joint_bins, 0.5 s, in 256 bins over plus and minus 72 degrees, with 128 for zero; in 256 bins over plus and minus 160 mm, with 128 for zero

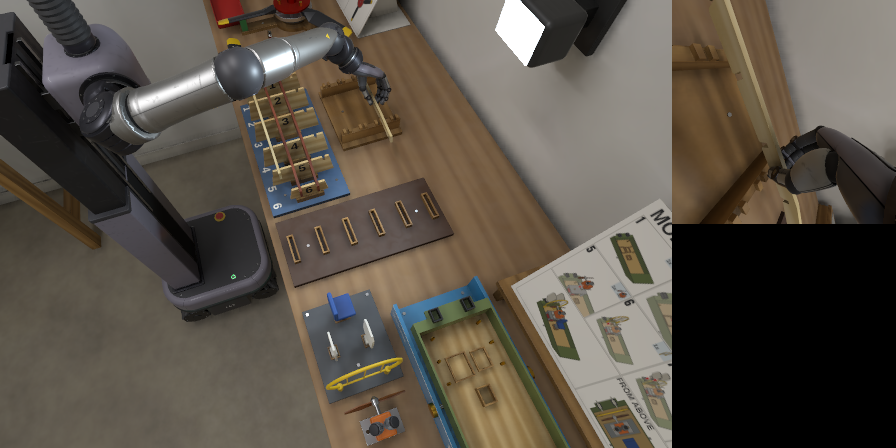R joints 112 16 48 72 -102 -58 52, 649 -111 84, -2 -41 -91, 100 4 -4, 1, tips 14 34 104, 18 49 103, 4 47 102, -10 55 102. Torso joints 768. Base. Camera 333 -822 843, 12 46 -88, 95 -32 -4

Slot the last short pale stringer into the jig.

149 145 130 169 130 117 140 0 128 128 128 128 128 128 128 128 128 128 128 128 128 128 128 128
